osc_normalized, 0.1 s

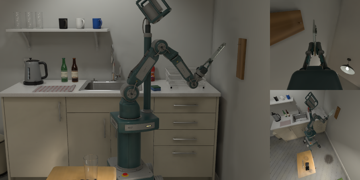R 85 571 550, 18 57 80, -23 -77 60, 6. Base. Camera 2032 -579 810, -93 29 -21, 29 96 0

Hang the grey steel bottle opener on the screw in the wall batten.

[0.012, 0.086, 0.001, 0.046, -0.014, 0.013, 1.00, 0.000, 0.000, 0.000]
